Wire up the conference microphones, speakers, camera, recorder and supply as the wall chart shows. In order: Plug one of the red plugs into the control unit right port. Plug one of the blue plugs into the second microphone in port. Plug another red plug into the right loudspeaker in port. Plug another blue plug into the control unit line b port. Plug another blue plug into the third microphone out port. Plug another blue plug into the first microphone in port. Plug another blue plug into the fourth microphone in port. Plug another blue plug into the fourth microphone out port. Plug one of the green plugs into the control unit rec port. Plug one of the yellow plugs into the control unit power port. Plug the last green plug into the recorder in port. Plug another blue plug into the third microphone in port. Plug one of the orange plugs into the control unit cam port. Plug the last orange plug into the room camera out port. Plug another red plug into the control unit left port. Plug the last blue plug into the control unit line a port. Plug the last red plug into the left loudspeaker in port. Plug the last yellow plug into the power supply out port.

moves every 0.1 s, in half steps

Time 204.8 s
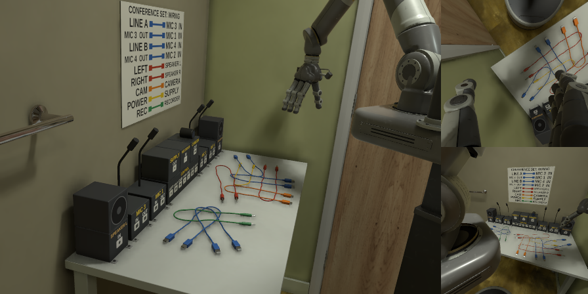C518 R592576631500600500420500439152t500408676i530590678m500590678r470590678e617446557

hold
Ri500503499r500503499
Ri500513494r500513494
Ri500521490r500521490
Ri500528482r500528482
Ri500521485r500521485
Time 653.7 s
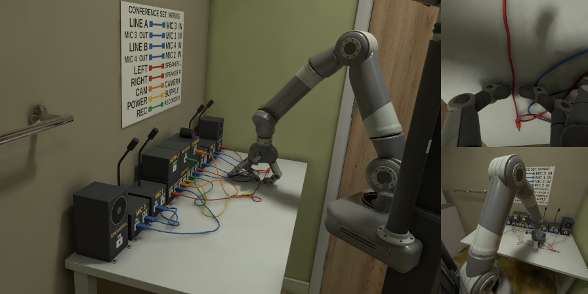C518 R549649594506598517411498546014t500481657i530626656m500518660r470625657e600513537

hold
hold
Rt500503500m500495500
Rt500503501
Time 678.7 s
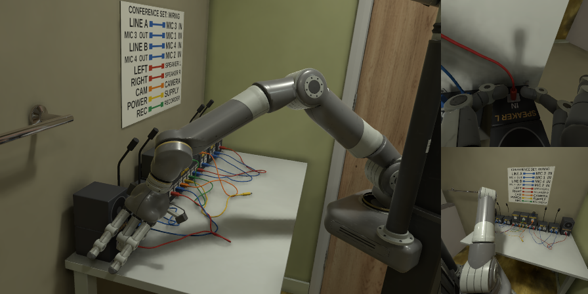C518 R449641456464593497469484406023t500475658i530624657m500521660r470622659e556541501

R513486496t500500501r500503497
R515476494t500502499
R518468499500504500500
R526466504500508498500
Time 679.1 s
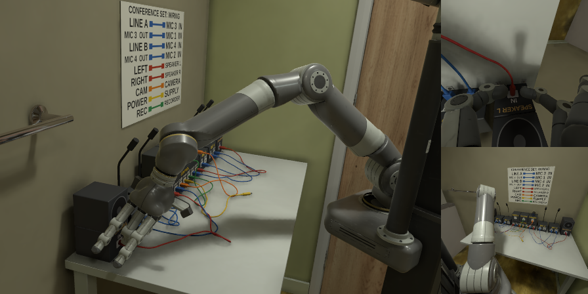C518 R452636456464593497467485407021t500476658i530624657m500521660r470622659e559538501

R538466514500516498500
R552470528500528498500t500501500
R565476542501538496500
R571484553501546494500
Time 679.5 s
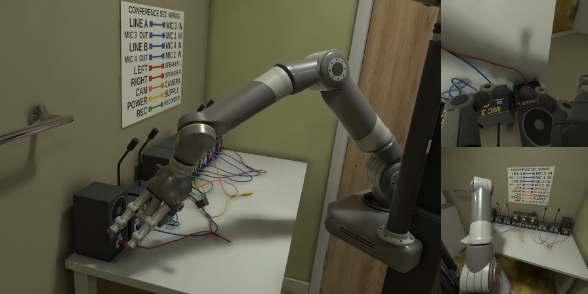C518 R465630463466594505446485417021t500477658i530624657m500521660r470622659e568528500

R574492562501554494500
R573496569501558494500
R570498573501560494500
R566498575501562494500
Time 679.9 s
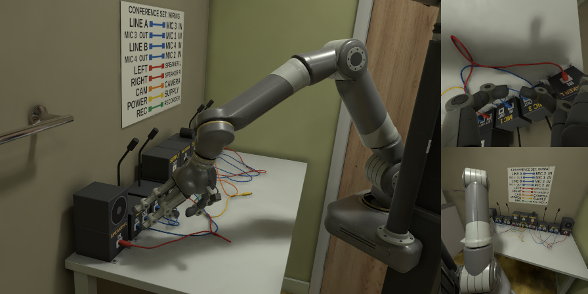C518 R481629478474595518415487449020t500477658i530624657m500521660r470622659e579520500

R561498578499562494500
R557498579499562494500
R555498581499562494500
R553496581497562495500
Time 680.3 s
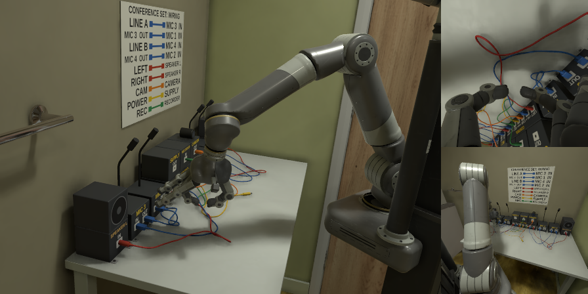C518 R494628496488596525401489494020t500477658i530624657m500521660r470622659e586516502

R552498583497560495500
R551498580497560495500
R549498578497562495500
R551498580496560497500
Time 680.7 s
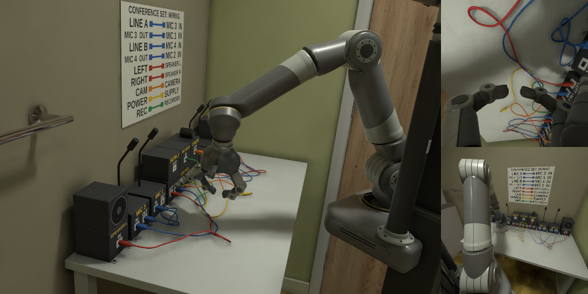C518 R506628514503597524409492541020t500477658i530624657m500521660r470622659e590513506

R550498582496560497500
R548496582496560497500
R544496581496560499500
R542498583496560499500
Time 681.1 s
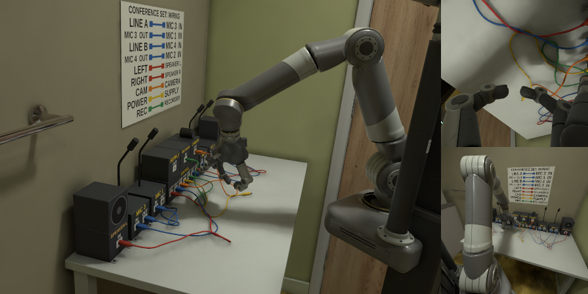C518 R517627532513598517438495578020t500477658i530624657m500521660r470622659e594511511

R536498584496560501500
R532498584496558501500
R531500579496554501500
R526506573498550502500
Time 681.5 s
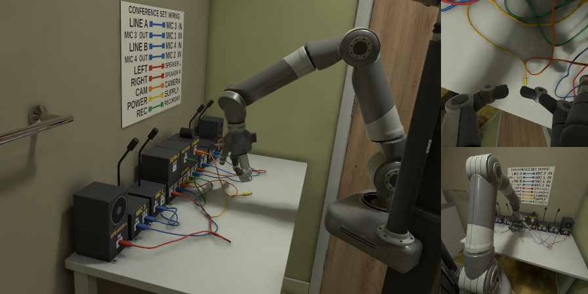C518 R524627550517598507478497597020t500477658i530624657m500521660r470622659e595511517

R519510560498542500500
R516514545498532500500
R512516530500520502500
R506514515502510502500
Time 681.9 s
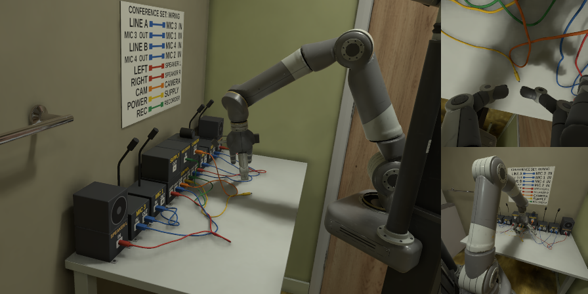C518 R527630559517599502499498600020t500477658i530624657m500521660r470622659e593513520

R503508509502504500500
R502506502
R500502500500500500500
hold
hold
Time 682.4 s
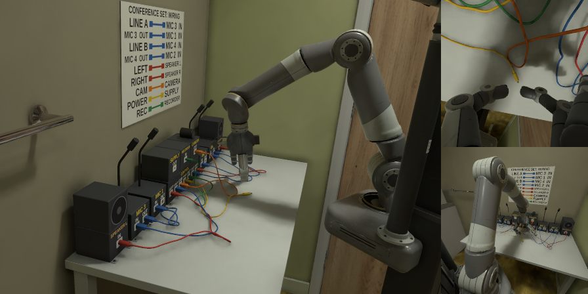C518 R528631559517598502501498600020t500477658i530624657m500521660r470622659e592513521

hold
R500504500
R500508500
R500518500
R500528500
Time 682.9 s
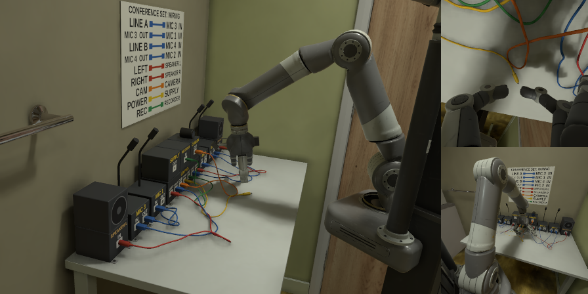C518 R528634559517598502501498600020t500477658i530624657m500521660r470622659e591513521

R500538498500498500500
R500544500
R500542500
R500538498
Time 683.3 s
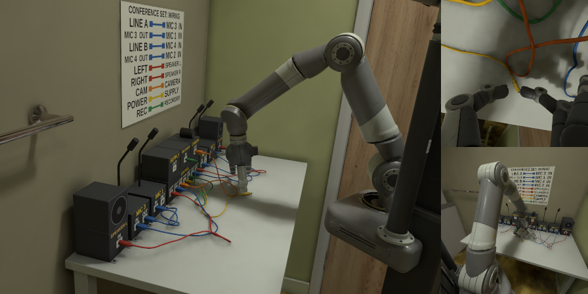C518 R528643559518598502500498600020t500477658i530624657m500521660r470622659e587516522

R502532498
R502526500
R500518500
R500512500
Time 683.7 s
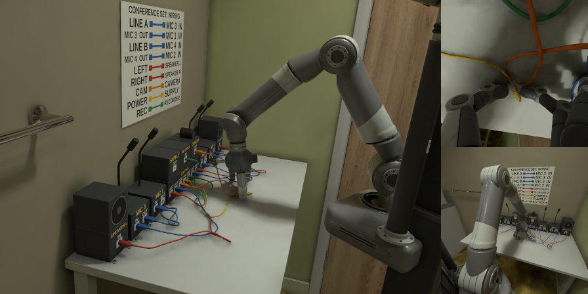C518 R528649559517598502500498600020t500477658i530624657m500521660r470622659e584518523

R500506500
hold
R500504500
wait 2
Rt500504501m500496501r500503497
R500504502
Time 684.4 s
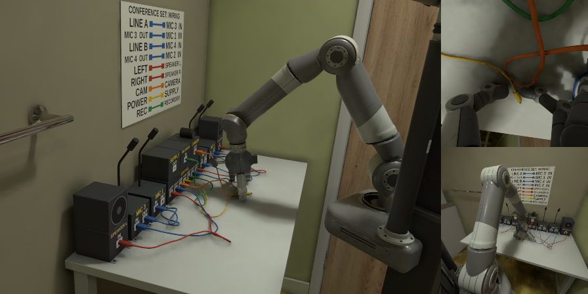C518 R528649559517599502500498600019t500478657i530624657m500520660r470622659e583518523

Rm500495501
Rt500503500m500495500r500503497
Rt500503500m500495500
Rm500495500
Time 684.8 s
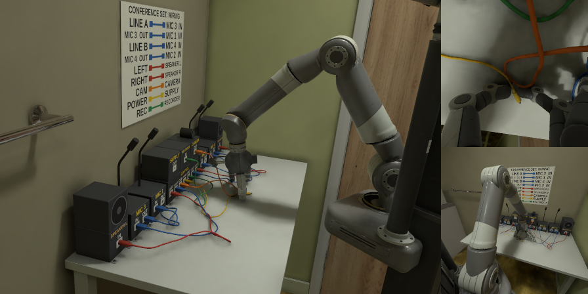C518 R527649559517599502500498600008t500482657i530624657m500514660r470621660e583518523

Rt500503501m500496501
Rt500503501m500501501
Rt500502499i500498502m500496498r500503498
Rt500502499i500495504m500494497r500501499
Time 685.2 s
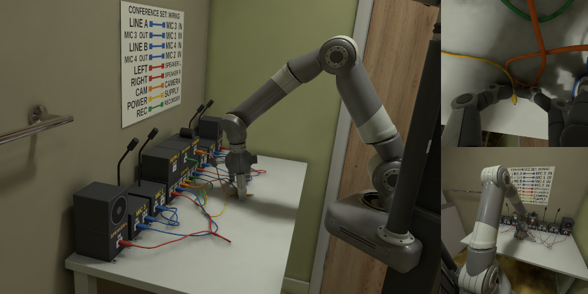C518 R527649559517599502500498600003t500485657i530624657m500511660r470621660e583518523

Rt500502499i500494505m500493497r500499501
R502502502i500494505m500493497r500496503
R500502502t500504499i500492506m500493497r500495504
Rm500493496
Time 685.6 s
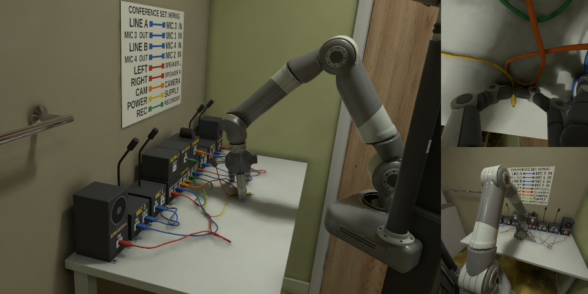C518 R527649559517599503500497600000t500485657i530622659m500508659r470618662e583518523

Rt500505498i500492506m500492496r500495504
Rt500506498i500492506m500491496r500494504
Rt500506497m500490495
Rt500507497r500496503
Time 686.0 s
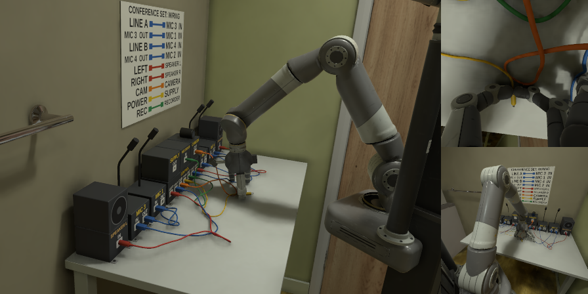C518 R527649560517599503500497600000t500485657i530620661m500508659r470612667e583518523

R502502498t500508496i500492506m500489493r500495503
R502500498m500488493r500494503
R502496498t500506497m500491495r500497502
R500492498t500503499i500492506m500495498
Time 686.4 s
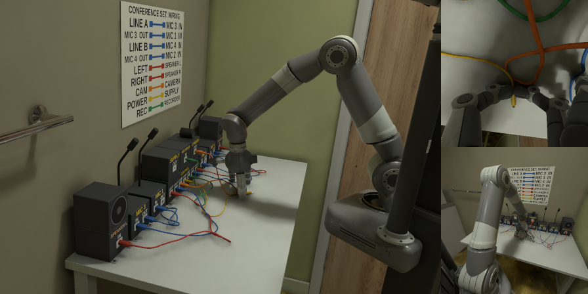C518 R527649560517599503500497600000t500486657i530618662m500508659r470607670e584518523

R500484498500494498500m500496498r500505497
R500476498504486499500i500497502r500505496
R500468498512480502500m500495498r500505496
R500466498518474503500t500504498i500499500m500494497r500502499
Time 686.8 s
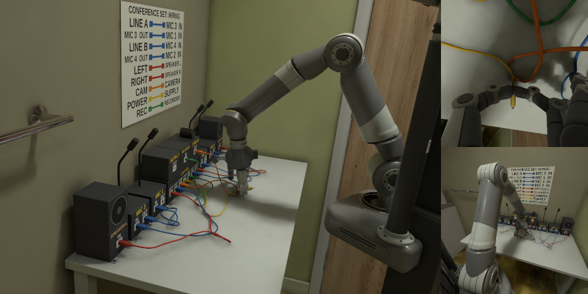C518 R527644559516598509490492599000t500486657i530612666m500508660r470612667e587515520

R500470498518474501500i500496503r500496503
R500482500512482500500t500505498i500493504m500492496r500493505
R500492500506492501500i500493504m500492495r500492505
Rt500506497i500492505m500491495r500493504
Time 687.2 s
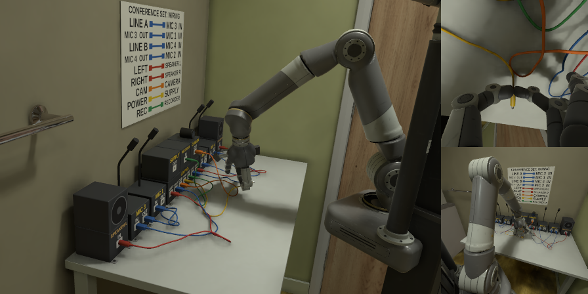C518 R527639559513597521477483596000t500486658i530606670m500508660r470607670e592513517

Ri500493504r500493504
Ri500493504r500493503
Ri500493503r500494503
Ri500495503r500495502
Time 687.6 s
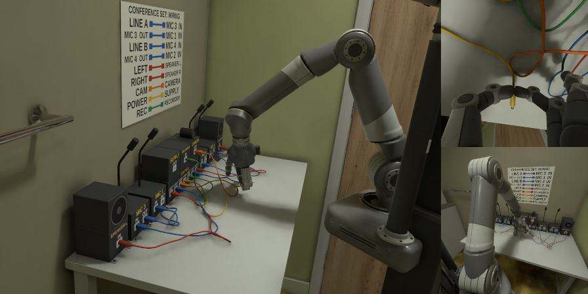C518 R527639559513597521477483596000t500487658i530599674m500508660r470599674e592513517

R502498500500498500500t500508495m500487492r500497502
R503496496500496500500i500498501r500497501
R505492491498492500500r500498501
R511486483498484500500
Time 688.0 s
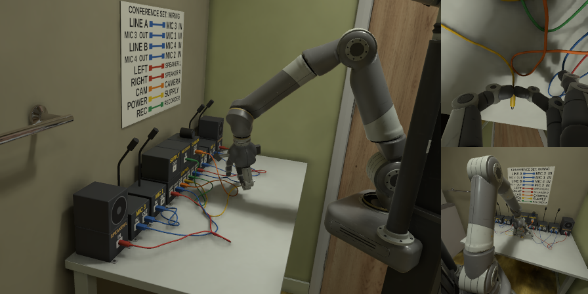C518 R528638558512597521473483595000t500487658i530595676m500508660r470595676e593512516

R516480474498472500500
R517472464498458500500
R514468460500448498500t500510494m500483489
R512468457500438498500t500511493m500482488
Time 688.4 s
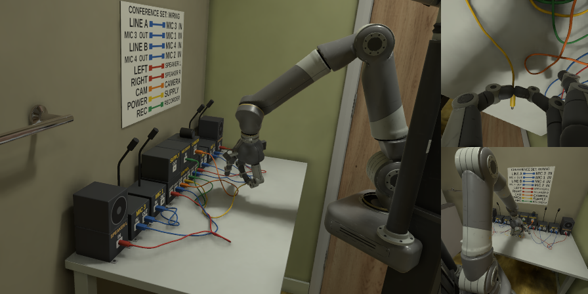C518 R531633551506597523446484583000t500487658i530595676m500508660r470595676e604508514

R506470456498432498500t500512493i500502499r500501499
R500472458498428500500i500503499m500481487r500503499
R493476463500426500500i500504498m500480487r500504498
R491480466500426500500t500513492i500505498m500479486r500505498
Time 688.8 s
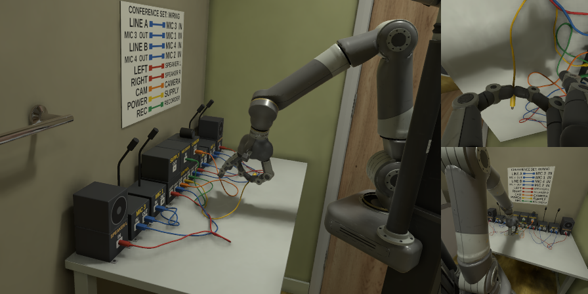C518 R531626542493597523410484541000t500487658i530597675m500508660r470598675e617505512

R485482467498426498500
R478484470498426498500t500514491m500478484
R472486472500426500500
R467486475500424502500t500515490m500476483
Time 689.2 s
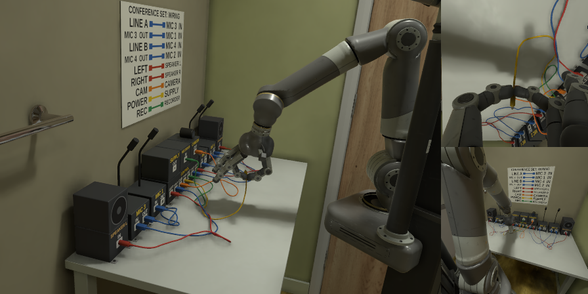C518 R526623535483597516402485485000t500487658i530601674m500508660r470601674e621504511

R461488480498426500500
R451492487498430500500t500516490i500498500m500475482r500499500
R443494491498432498500
R434492496497434493500t500517489i500498501m500474481r500498501
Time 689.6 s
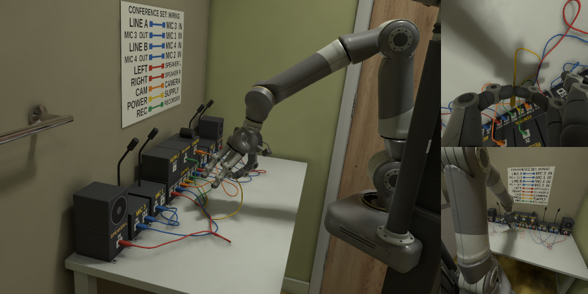C518 R515620531478598504425486436000t500487658i530599674m500508661r470600674e615505513

R425492503494440489500i500498501m500473480r500498501
R417494512493446481500t500518488m500472479
R416496518496456475500i500497501r500497501
R420500518498466473500t500519487i500498501m500471477
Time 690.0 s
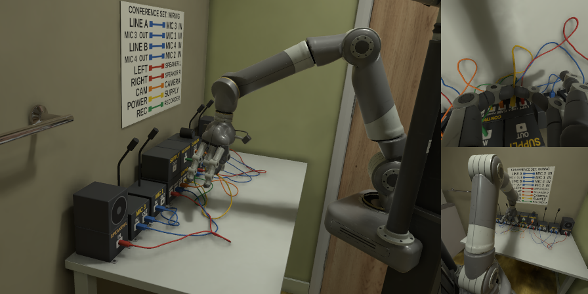C518 R498619533494600493455491411000t500487658i530597675m500508661r470598675e592513520

R428502520498474475500
R435504519499482480500
R443506518500488484500i500498501r500499501
R456506512501492490500
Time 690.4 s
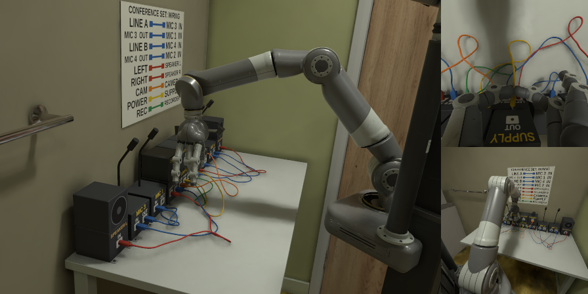C518 R483620537512599491469495405000t500487658i530596676m500508661r470596675e570528525

R470506510503496494500
R485502506t500517488m500472479r500498501
R493500503t500514491i500496502m500477484r500496502
R498500502500500502500t500511493i500494503m500482488r500494502
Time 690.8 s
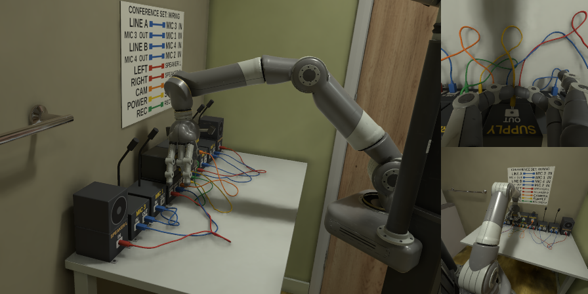C518 R479620538515599493470497405000t500487658i530594676m500508661r470594677e564533525

Rt500509495i500496502m500485491r500496501
Ri500500499r500500499
Ri500503499r500503499
hold
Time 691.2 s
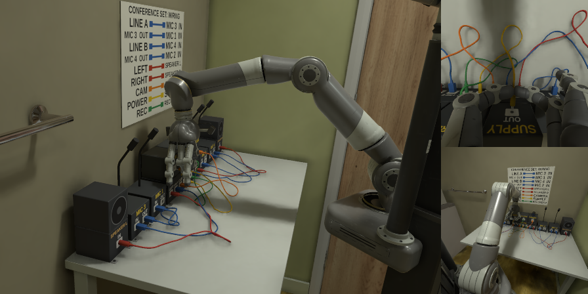C518 R479621538514599492471497404000t500487659i530593677m500508661r470593677e564533526

hold
Rt500508495i500501499m500487492r500501500
R498500502t500507496m500488493
R493500503t500506496m500490494
R491500503
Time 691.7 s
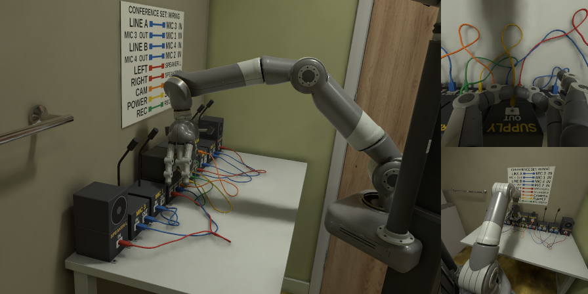C518 R478621539514599492470497405000t500487659i530594676m500508661r470594677e564534526

R491500503t500505497m500491495
R493500503m500492495
R493500503r500501499
R491500503502500502500
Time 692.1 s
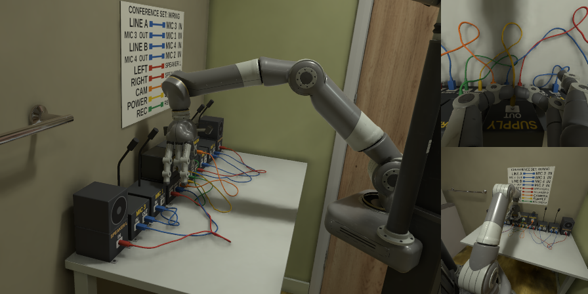C518 R477621539514599493470497405000t500487659i530594676m500508661r470594677e562535526

R491500503504500511500t500506496m500490494
R494498501505500519500t500507496m500489494
R498494502506500525500m500488493e545454484
R497496504508498527500t500508495m500487492
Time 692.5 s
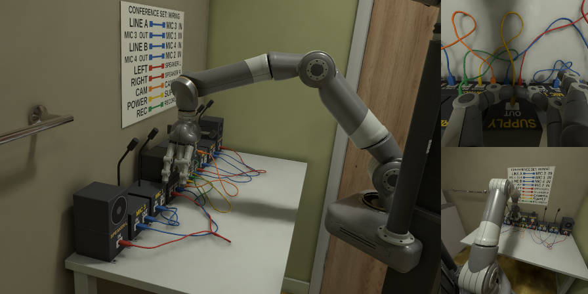C518 R476621539500600497471497404000t500487659i530594676m500508661r470595676e569529524

R496496501510500530500t500509494m500486491
R496494501510500530500
R496492501508498529500
R496490501508498529500
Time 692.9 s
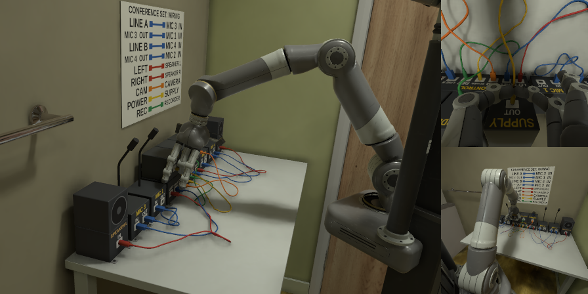C518 R476622539479598503472497404000t500487659i530594676m500508661r470595676e580520521

R496488501508500526500
R494488501507500521500
hold
R491492503501498506500
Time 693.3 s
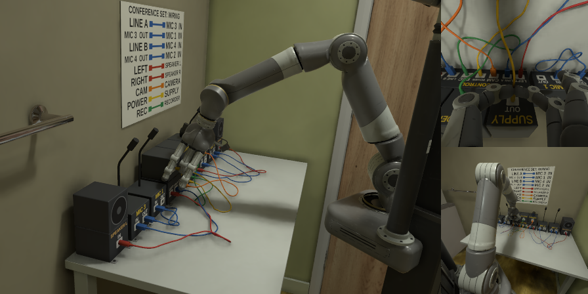C518 R476621539468595507472497404000t500487659i530594676m500508661r470595676e587516519

hold
hold
R492490501
Rt500511493i500503499m500482489r500502499
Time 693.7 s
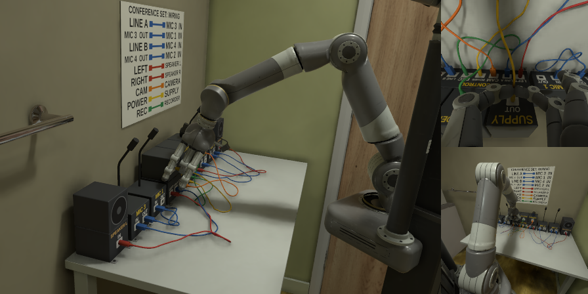C518 R476621539468594506472497404000t500487659i530594676m500508661r470595676e587515520

R490492502t500517488i500505498m500474480r500504498
R485492504t500521485i500503499m500469475r500502499
R477490507i500500501m500468474
R471490508i500498501r500498501
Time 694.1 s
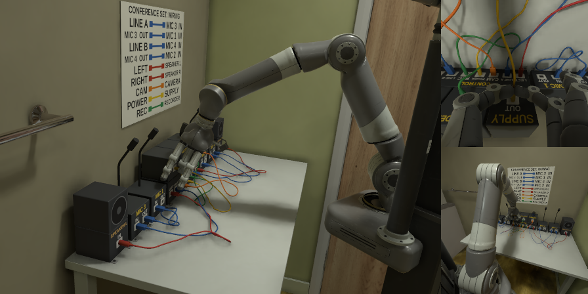C518 R475621540468595506471497404000t500487659i530597675m500508662r470597675e586516520

R469490507t500521485
R466490509
R464490509503498507500
hold
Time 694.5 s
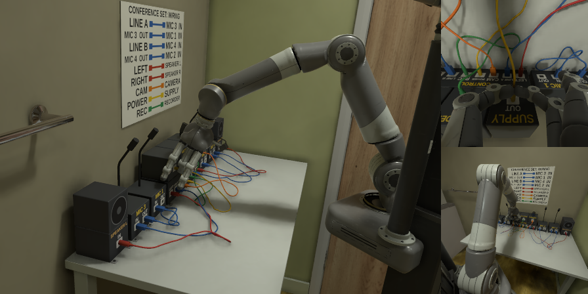C518 R475621540469595506471497404000t500487659i530595676m500508662r470596676e585517520

hold
R466492509
R469492507t500513490i500508496m500479483r500508496
R473492506501498504500t500498498i500517491m500500494r500520489
R479494505502498502500t500489499i500527483m500513498r500528482
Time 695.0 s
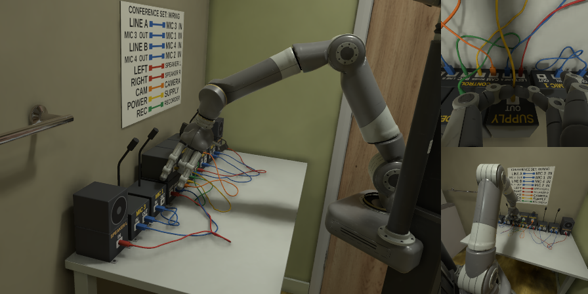C518 R475621540469595506471497404000t500486658i530602673m500508660r470603672e585516520

R487494504502498502500t500488500i500522484m500516499r500520487
R495492503502500502500t500487501i500512491m500516502r500512490
R501492504500500500500t500488502i500505496m500507501
R513496496t500496501i500505496m500501501
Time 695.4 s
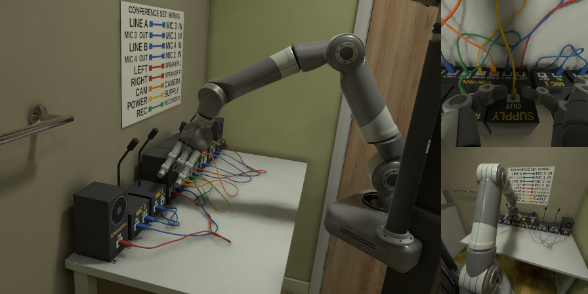C518 R474621540468595507471497404026t500474658i530621661m500524660r470621660e586516520

R513484496t500501500r500505496
R515474496r500505496
R523464495
R535458495
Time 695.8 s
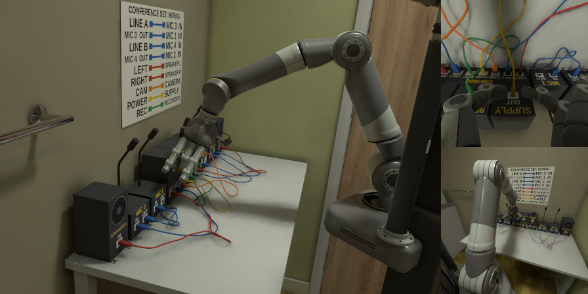C518 R478615539468595507471497404025t500475657i530623658m500523660r470624658e591513519

R553458494i500502498r500501499
R570462492502502500500
R584468490
R595474490502500498500
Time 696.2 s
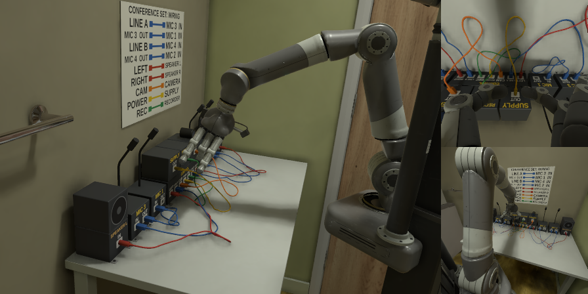C518 R493607537467594508470498405024t500475658i530623659m500523660r470625657e607507515

R594478492504500499500
R586482493
R568488494502502498500
R547492497
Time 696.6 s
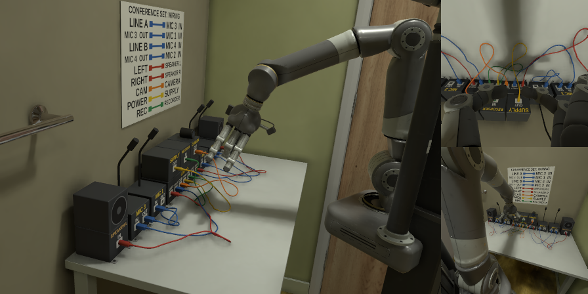C518 R512603535467594510470500405024t500475658i530623659m500523660r470625657e626504510

R529496498
R514498500
R504500501500500500500
hold
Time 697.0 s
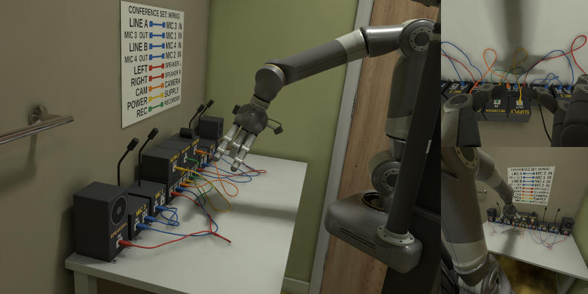C518 R516602535467594511470500405024t500475658i530623659m500523660r470625657e630503509

hold
R500500500
hold
hold
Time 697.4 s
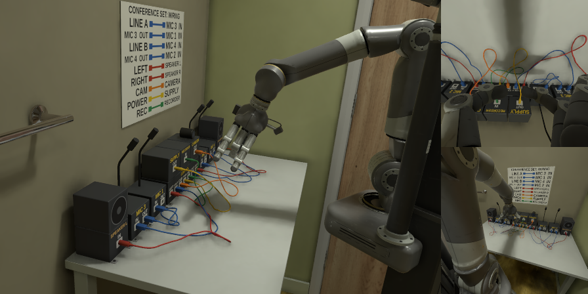C518 R516602535467594511470500405024t500475658i530623659m500523660r470625657e630503509

hold
hold
hold
hold
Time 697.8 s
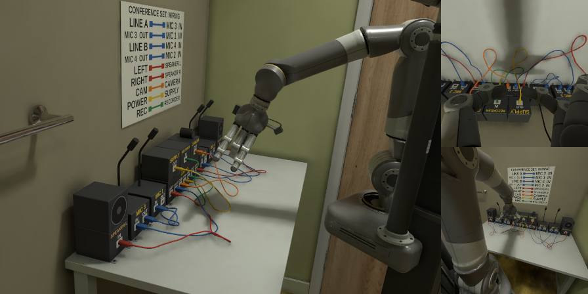C518 R516602535467594511470500405024t500475658i530623659m500523660r470625657e630503509

done
